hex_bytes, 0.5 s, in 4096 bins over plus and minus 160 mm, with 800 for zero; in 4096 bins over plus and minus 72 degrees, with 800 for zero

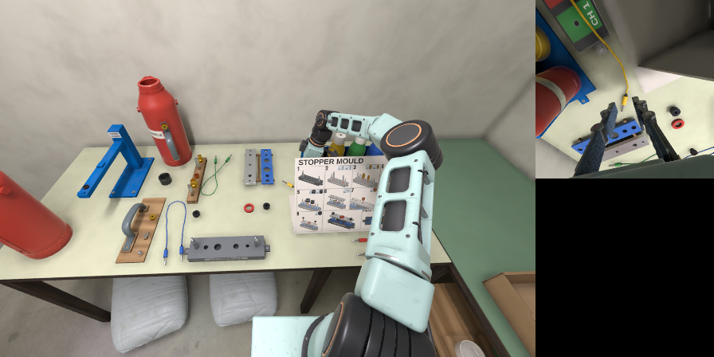R 139 690 673, -25 97 3, -17 -1 -99, 36. Base. Head 0 47. Camera 782, 0 73 68, 100 0 0

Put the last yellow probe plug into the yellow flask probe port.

7E28179368047D6803BDB800800800800800
